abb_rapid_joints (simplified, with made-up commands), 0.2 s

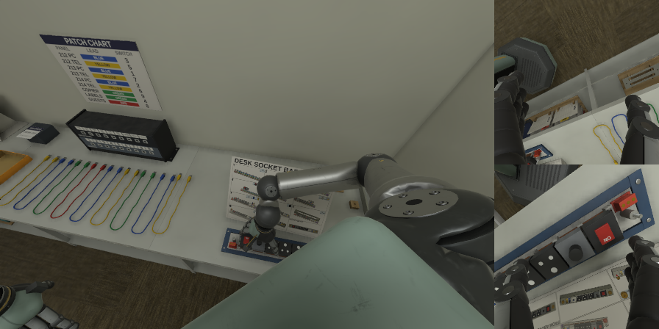R joints 35 51 -75 120 -75 -44 125, 314 -208 87, 5 2 -100, 92 38 5, 126, tips 0 -74 146, 23 74 147, 0 73 146, -23 74 146. L joints 100 71 -124 117 -66 -7 -32, 401 382 210, -1 -1 -100, 96 26 -1, 126, tips 0 76 145, 23 -74 147, 0 -74 147, -23 -74 147. Torso joints 917. Base. Head -30 50. Camera 121 -38 839, 56 -32 -77, -50 -87 0
T_ROB_R: MoveAbsJ [35.4,51.4,-74.7,119.8,-75.0,-43.8,124.6], v10, fine, tool0;
T_ROB_R: g_MoveTo 126.1;
T_ROB_R: Set_thumb [0.0,-74.4,145.8];
T_ROB_R: Set_index [23.0,73.7,146.9];
T_ROB_R: Set_middle [0.0,73.3,146.3];
T_ROB_R: Set_ring [-23.0,74.3,146.4];
T_ROB_L: MoveAbsJ [99.6,71.1,-123.8,116.7,-66.2,-7.4,-31.8], v10, fine, tool0;
T_ROB_L: g_MoveTo 126.1;
T_ROB_L: Set_thumb [0.0,75.7,144.9];
T_ROB_L: Set_index [23.0,-74.0,146.6];
T_ROB_L: Set_middle [0.0,-74.0,146.6];
T_ROB_L: Set_ring [-23.0,-74.0,146.6];
Set_torso [916.8];
Set_base [0.0,0.0,0.0];
Set_head [-30.0,49.9];

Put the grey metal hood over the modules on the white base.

T_ROB_R: MoveAbsJ [39.2,54.4,-78.1,123.9,-75.1,-41.7,123.0], v150, fine, tool0;
T_ROB_R: g_MoveTo 116.4;
T_ROB_R: Set_thumb [0.0,-67.4,144.8];
T_ROB_R: Set_index [23.0,65.7,145.9];
T_ROB_R: Set_middle [0.0,63.3,146.3];
T_ROB_R: Set_ring [-23.0,65.3,146.4];
T_ROB_L: MoveAbsJ [99.7,71.2,-123.7,116.8,-66.3,-7.4,-31.7], v10, fine, tool0;
T_ROB_L: Set_index [23.0,-74.1,146.5];
T_ROB_L: Set_middle [0.0,-74.1,146.5];
T_ROB_L: Set_ring [-23.0,-74.1,146.5];
